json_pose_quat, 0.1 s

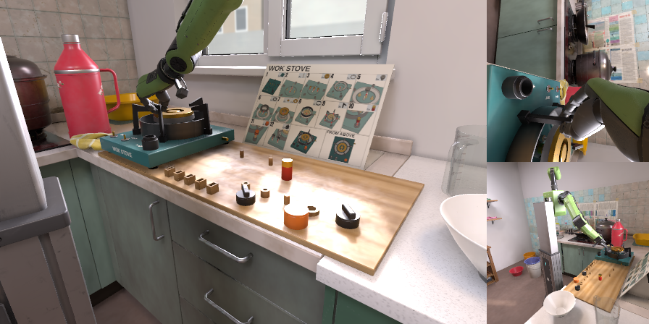R 340 -413 962, 60 -40 -69, 60 80 5, 3, tips 15 37 124, 24 55 126, 7 55 125, -10 43 55. Base. Camera -459 -130 1097, 76 -55 -35, -59 -81 -2
{"arm": {"position": [0.340, -0.413, 0.962], "rotation": [0.377, 0.298, 0.871, -0.103], "gripper": 0.003, "thumb": [0.015, 0.037, 0.124], "index": [0.024, 0.055, 0.126], "middle": [0.007, 0.055, 0.125], "ring": [-0.010, 0.043, 0.055]}, "base": [0.000, 0.000, 0.000]}

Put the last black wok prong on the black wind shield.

{"arm": {"position": [0.339, -0.413, 0.957], "rotation": [0.381, 0.304, 0.867, -0.105], "gripper": 0.000, "thumb": [0.016, 0.051, 0.119], "index": [0.022, 0.046, 0.123], "middle": [0.005, 0.049, 0.122]}}
